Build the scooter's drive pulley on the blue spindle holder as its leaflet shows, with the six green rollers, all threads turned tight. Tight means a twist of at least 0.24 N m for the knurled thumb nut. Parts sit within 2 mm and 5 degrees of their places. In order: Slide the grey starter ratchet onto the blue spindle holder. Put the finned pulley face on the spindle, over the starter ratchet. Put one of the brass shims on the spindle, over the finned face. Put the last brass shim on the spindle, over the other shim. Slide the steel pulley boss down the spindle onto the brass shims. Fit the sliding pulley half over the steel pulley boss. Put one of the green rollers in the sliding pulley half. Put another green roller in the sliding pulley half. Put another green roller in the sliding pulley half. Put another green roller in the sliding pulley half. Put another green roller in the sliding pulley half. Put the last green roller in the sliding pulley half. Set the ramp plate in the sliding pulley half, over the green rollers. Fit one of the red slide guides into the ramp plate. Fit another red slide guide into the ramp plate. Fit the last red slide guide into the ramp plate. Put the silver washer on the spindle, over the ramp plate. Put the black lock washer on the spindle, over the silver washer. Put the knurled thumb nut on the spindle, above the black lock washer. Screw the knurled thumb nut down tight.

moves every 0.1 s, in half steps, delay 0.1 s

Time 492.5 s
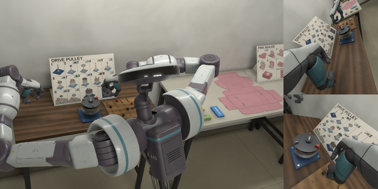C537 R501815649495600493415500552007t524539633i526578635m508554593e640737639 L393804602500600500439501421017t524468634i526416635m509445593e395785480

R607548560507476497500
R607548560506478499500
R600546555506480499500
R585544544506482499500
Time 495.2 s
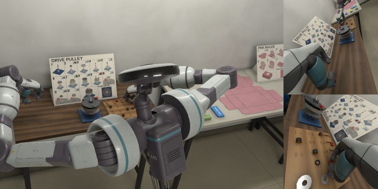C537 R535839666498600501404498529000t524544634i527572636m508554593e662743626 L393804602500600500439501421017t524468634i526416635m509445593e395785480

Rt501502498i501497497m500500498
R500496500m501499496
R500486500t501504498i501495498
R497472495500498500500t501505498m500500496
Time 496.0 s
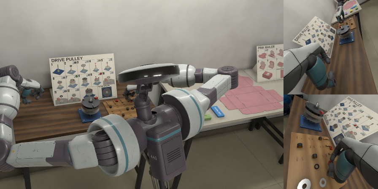C537 R533832663498600501403497526000t524543633i527571636m509554586e663742625 L393804602500600500439501421017t524468634i526416635m509445593e395785480

R441454424500478500500m500500496
R427454421500476500500e451482534
R417454422498474500500m500501497e433480543
R406454424498474500500e420478548
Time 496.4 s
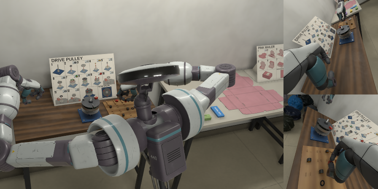C537 R522823649497600501401497511000t524543634i528571636m509554581e658740629 L393804601500600500439500421017t524468634i526416635m509445593e395784480

R398458424498472500500e407476552
R391460431500472500500m500501498e391474553
R388464435500472500500e383478550
R389466441500472500500e382478543
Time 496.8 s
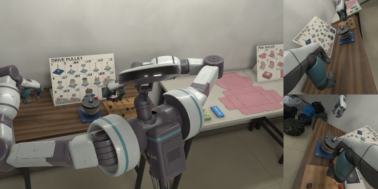C537 R499813633498600501401498490000t524543634i528571636m509555579e634734642 L393804602500600500439500421017t524468634i526416635m509445593e395784480

R396468446498474500500e382480535
R411476455500478502500e402484525
R430484463500484502500e422490516 Le500500500
R454496475500488502500
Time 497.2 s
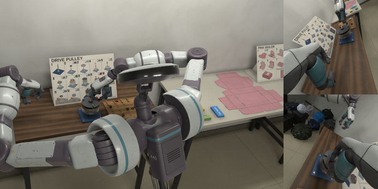C537 R481808624498600500403498474000t524543634i528571636m509556578e617732647 L393804602501600500439500421017t524468634i526416635m509445593e396784480

R480516488
R492512499
hold
hold
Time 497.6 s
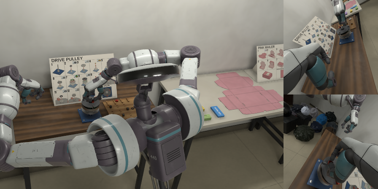C537 R474809620498600500405498469000t524543634i528571636m509556578e609732649 L393804602500600500439501421017t524468634i526416635m509445593e395784480

R500500500
hold
hold
R500500498496500497500
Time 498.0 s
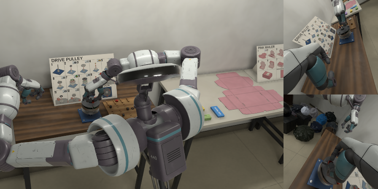C537 R474809620498600500405498469000t524543634i528571636m509556578e609732649 L393804601500600500439501421017t524468634i526416635m509445593e395784480

R501500496493500493500
R501502494490500488500
R499502494488500488500
R502502490488500488500
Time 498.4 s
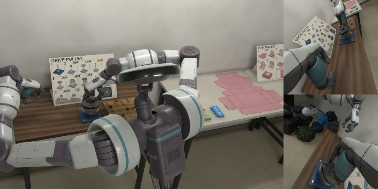C537 R475809619503600495405501469000t524543634i528571636m509556578e606732649 L393804602500600500439501421017t524468634i526416635m509445593e395784480

R502502490491500492500
R503504492497500495500
R503506494
R501506496
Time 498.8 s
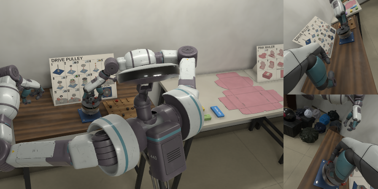C537 R475810617508599489405504469000t524543634i528571636m509556578e605733650 L393804602500600500439501421017t524468634i526416635m509445593e395784480

hold
hold
hold
hold
R500500500500500502500
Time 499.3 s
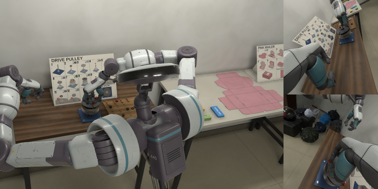C537 R475811617508599490405504469000t524543634i528571636m509556578e605733650 L393804602500600500439501421017t524468634i526416635m509445593e395784480

hold
R500502500500500502500
hold
R498504502
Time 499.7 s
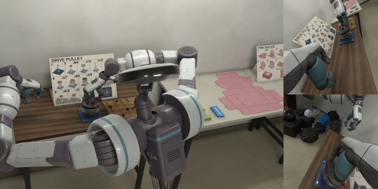C537 R475811617507599490405503469000t524543634i528571636m509556578e605733650 L393804602500600500439501421017t524468634i526416635m509445593e395784480

hold
R500504500e500492500
Re498496500
R502504498
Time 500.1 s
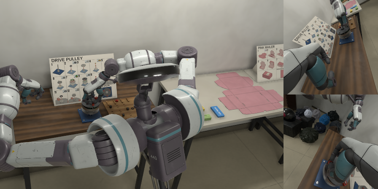C537 R475811617507599490405503469000t524543634i528571636m509556578e605733650 L393804602500600500439501421017t524468634i526416635m509445593e395784480

hold
R500506500
R500508500
R500510500
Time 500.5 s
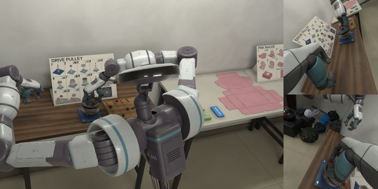C537 R475812617507599490405503469000t524543634i528571636m509556578e605734650 L393804602500600500439501421017t524468634i526416635m509445593e395785480

R500510500
R500508500500502500500
hold
R500502500
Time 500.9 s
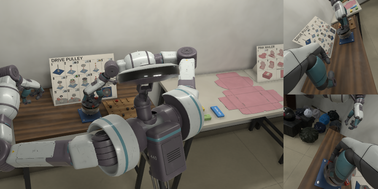C537 R475814617507599489405503470000t524543634i528571636m509556578e605734650 L393804602500600500439501421017t524468634i526416635m509445593e395785480

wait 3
Rt501503499i500498499
Rt499500500i500499500
Rt500499500i500501500
hold
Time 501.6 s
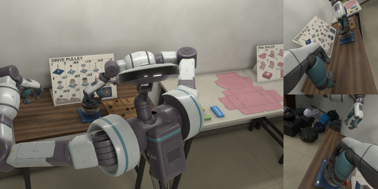C537 R475814617507599489405503470000t524543634i527571636m509556578e605735650 L393804602500600500439501421017t524468634i526416635m509445593e395785480

Rt500498500i500502500
Rt500496500i499505500m500499506
Ri499506500m500498509
Rm500498509
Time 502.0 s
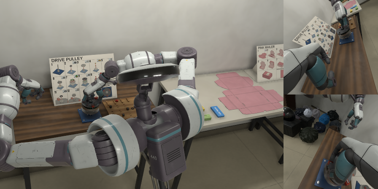C537 R475814617507599489405503470004t524540634i527575636m509555581e605735650 L393804602500600500439501421017t524468634i526416635m509445593e395785480

Rm500500508
Rm500501506
R500496500
R500490500
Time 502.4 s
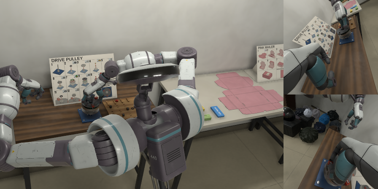C537 R475814617507599489405503470007t524539634i526578636m509554591e605735650 L393804602500600500439501421017t524468634i526416635m509445593e395785480

R500480500m500500501
R500470500e504484499
R502464500500502500500e509476498
R502464502500506500500
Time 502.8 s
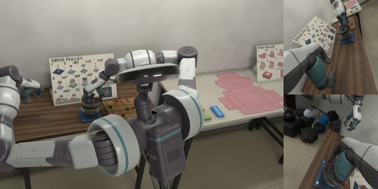C537 R475809617506599490405503470007t524539634i526578636m509554593e606732649 L393804602500600500439501421017t524468634i526416635m509445593e395784480

R511470506500516500500
R526480515502526502500
R544492528504538503500
R558510539504550503500
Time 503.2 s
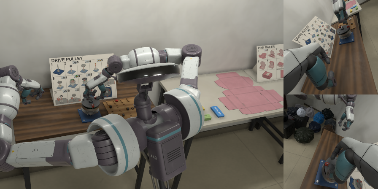C537 R478804619504599490401502483007t524539634i526578636m509554593e610729648 L393804602501600500439501421017t524468634i526416635m509445593e396784479

R565522543504556503500e583500481
R565528547504558503500
R560530548504558501500
R556530551506560501500
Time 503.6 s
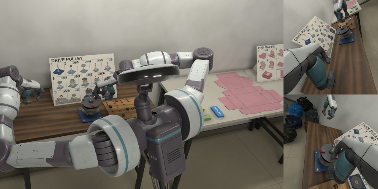C537 R492809629499600491404501526007t524539634i526578636m509554593e630731643 L393804602500600500439501421017t524468634i526416635m509445593e395785480

R553534553506560499500
R551536556506560499500e533522488
R546536557506560499500e522520492
R542536561506560499500e507514497
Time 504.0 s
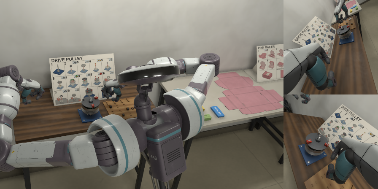C537 R501815638496600494419500559007t524539634i526578636m509554593e637735641 L393804602500600500439501421017t524468634i526416635m509445593e395785480

R539540564505560497500e493516503
R532538569505560495500
R525536572505560495500
R521540573505558495500
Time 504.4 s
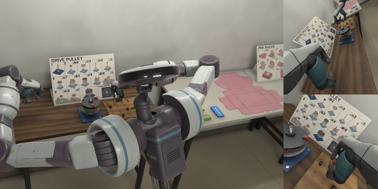C537 R510823653496600499455499589007t524539634i526578636m509554593e636739641 L393804602500600500439501421017t524468634i526416635m509445593e395785480

R516540570505554495500
R511538561505550495500e446510518
R506538544503538494500
R502532525503522496500
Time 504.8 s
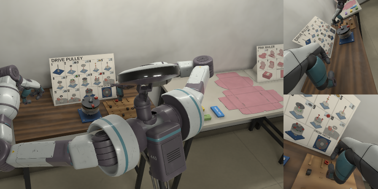C537 R513831666498600502487498599007t524539634i526578636m509554593e628741644 L393804602500600500439501421017t524468634i526416635m509445593e395784480

R502528511503510496500
R501512504502504498500
R500504500
hold
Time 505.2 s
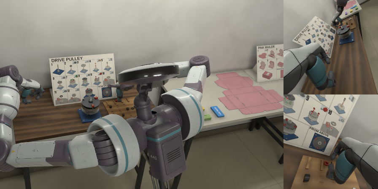C537 R513834667500600502492498600007t524539634i526578636m509554593e626743645 L393804602500600500439501421017t524468634i526416635m509445593e395785480

hold
R490510500
R483520503
R484526501
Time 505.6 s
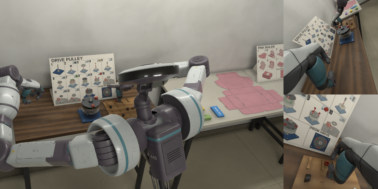C537 R512836667500600502492498600007t524539634i526578636m509554593e623744646 L393804601500600500439501421017t524468634i526416635m509445593e395784480

R493522503
hold
R500504500
hold
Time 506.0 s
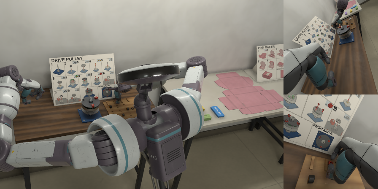C537 R511839667500600502492498600007t524539634i526578636m509554593e622745646 L393804602500600500439501421017t524468634i526416635m509445593e395785480

hold
R500500500
Rt500504500i500496500
Rt500505500i500495500
Ri500495500
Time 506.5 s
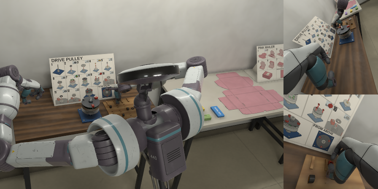C537 R511839667500600503492497600004t524540634i526576636m509554593e622745646 L393804602500600500439501421017t524468634i526416635m509445593e395785480

Rt500504500i501494500
Ri501495500
Rt500503500i501494500
Rt500500498i500498498
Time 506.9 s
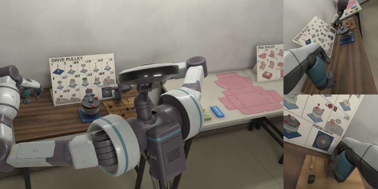C537 R511839667500600503492497600000t524544634i527571637m509554593e622745646 L393804602500600500439501421017t524468634i526416635m509445593e395785480

Rt501502497i501496497m500500497
Rt501505496i501495496m500499496
Ri501496497
R500494500i501495498m500500496
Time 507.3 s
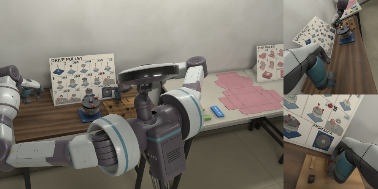C537 R511839667500600503492497600000t524543633i527571636m509554589e622745646 L393804602500600500439501421017t524468634i526416635m509445593e395785480

R500486500m500500496
R498470500m500500496e500482500
R498456498500502500500m500500496
R490442490500504500500
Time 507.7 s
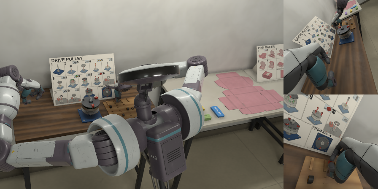C537 R510835667500600503492497600000t524543633i528571636m509554585e622744646 L393804602500600500439501421017t524468634i526416635m509445593e395785480

R479440480498506500500t501506498m500500496
R460438466500508500500e457478510
R446444453500510498500i501494497m500501497e430472516
R430448440500512498500e409478518
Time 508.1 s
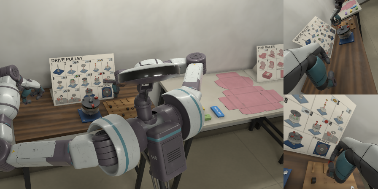C537 R505823662499600503496497600000t524543633i528571636m509554581e620740647 L393804602500600500439500421017t524468634i526416635m509445593e395784480

R417450430498514498500e389482516
R409448422500514498500m500501499e377478514
R407446420500514498500e365474505
R407448418500516498500e366478500
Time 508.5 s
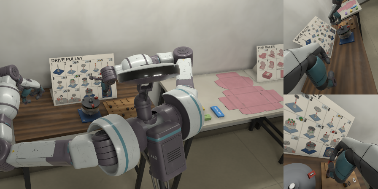C537 R489813649500600503506497600000t524543633i528571636m509555579e599735650 L393804602500600500439500421017t524468634i526416635m509445593e395784480

R405442421500516500500e364468489
R415458423498514500500e373454483
R427468436500512500500e383430472
R444490451500510498500e411442475
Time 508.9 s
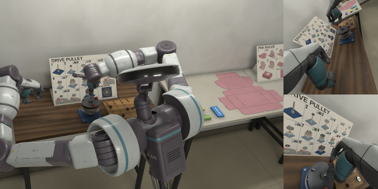C537 R469803632500600502517498599000t524543633i528571636m509556579e567726648 L393805601501600500438500421017t524468634i526416635m509445593e395785480

R459508468500506500500e435474480
R481534482498504500500e461512491
R493538495e480518496
R500528500
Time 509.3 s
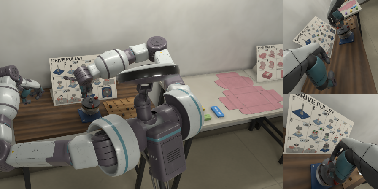C537 R463807628501600502521498598000t524543633i528571636m509556579e558724646 L393804602500600500439501421017t524468634i526416635m509445593e395784480

hold
hold
R500500500
hold
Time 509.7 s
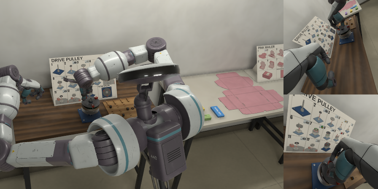C537 R464809628500600502520498598000t524543633i528571636m509556579e558724646 L393804602500600500439501421017t524468634i526416635m509445593e396784480

hold
hold
R490502500504504499500e477492492
R482504501507504497500e460484484
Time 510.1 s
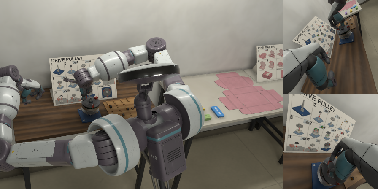C537 R463809628501600503521497598000t524543633i528571636m509556579e557724646 L393804602500600500439500421017t524468634i526416635m509445593e395784480

R480508500507504497500e464476485
R486508501e473480491
R496506501e491484494
R500504500e494496497
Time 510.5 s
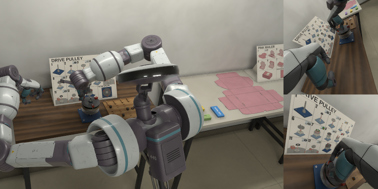C537 R460810628502600506523494597000t524543633i528571636m509556579e552721644 L393804601501600500439501421017t524468634i526416635m509445593e395785480

hold
hold
hold
R500500500498498500500
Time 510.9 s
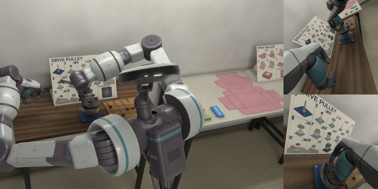C537 R460811628502600506523494597000t524543633i528571636m509556579e551720643 L393804602500600500439501421017t524468634i526416635m509445593e396784480

R502502500498496502500
R504504501
hold
R500504502
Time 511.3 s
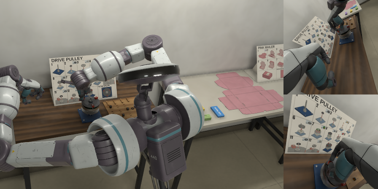C537 R461811628501600505521495598000t524543633i528571636m509556579e552720644 L393804602500600500439501421017t524468634i526416635m509445593e395784480

R500504502
hold
R500502500
R500504500
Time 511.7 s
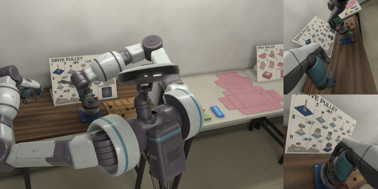C537 R460812629501600505521495598000t524543633i528571636m509556579e552721644 L393804602500600500439501421017t524468634i526416635m509445593e395784480

hold
R500506500
R498508500
R500510500
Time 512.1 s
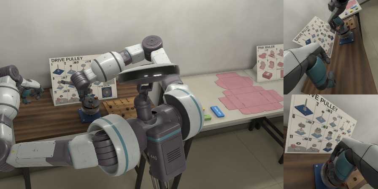C537 R460813629501600505521495598000t524543633i528571636m509556579e552721644 L393804602500600500439501421017t524468634i526416635m509445593e395784480

R500508500
R500506500500502500500
R500506500
hold
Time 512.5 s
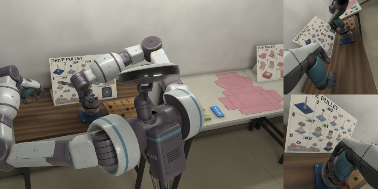C537 R460814629501600505522495597000t524543633i528571636m509556579e552723644 L393804602500600500439501421017t524468634i526416635m509445593e395784480

hold
hold
hold
Rt501502499i500497498
Rt499500500i500499500
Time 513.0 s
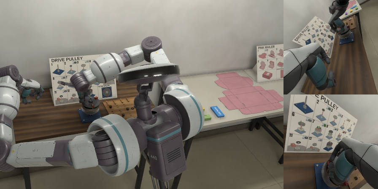C537 R460815629501600505522495597000t524543633i528571636m509556579e552723644 L393804602500600500439501421017t524468634i526416635m509445593e395784480

Rt500499500i500501500
Rt500499500
Rt500498500i500502500
Rt500496500i499505500m500499505
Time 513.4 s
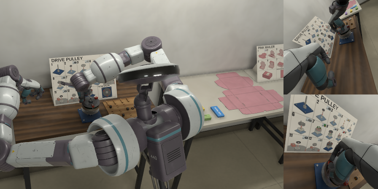C537 R460815629501600505522495597001t524542633i528572636m509556579e552723644 L393804602500600500439501421017t524468634i526416635m509445593e395784480

Ri499505499m500500507
Rt500498500m500500507
Rm500500507
Rm500499506
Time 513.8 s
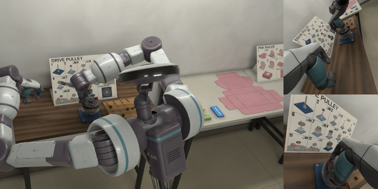C537 R460815629501600505522495597006t524539633i527576635m509555586e552723644 L393804602500600500439501421017t524468634i526416635m509445593e395784480

R498496500t500501500m500499506
R498490500
R500480500
R502470498
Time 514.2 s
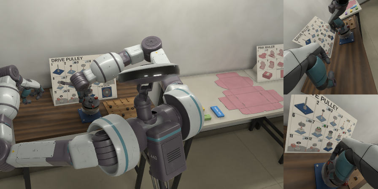C537 R460813629501600505522495597005t524540633i527577635m509554593e552722644 L393804602500600500439501421017t524468634i526416635m509445593e395784480

R502468498
R500474500e502480498
R500484500
hold
